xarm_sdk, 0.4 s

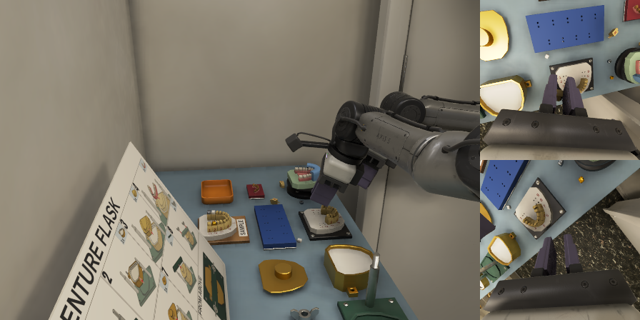R 396 -123 94, 39 15 -91, -23 -94 -26, 16. L 482 -7 106, 35 -10 -93, -3 -100 9, 13. Base. Camera 474 751 501, 21 -90 -39, -97 -22 -1
right.set_servo_cartesian([395.8, -123.0, 93.9, -164.2, -19.3, -19.3])
right.set_gripper_position(148)
left.set_servo_cartesian([481.6, -7.2, 106.2, 174.3, -20.7, 0.5])
left.set_gripper_position(119)
base.move(0.0, 0.0, 0.0)

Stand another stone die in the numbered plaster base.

right.set_servo_cartesian([336.4, -181.0, 91.9, -170.3, -33.4, -17.3])
left.set_servo_cartesian([494.5, -22.5, 73.2, 178.9, -1.6, 25.5])
left.set_gripper_position(76)
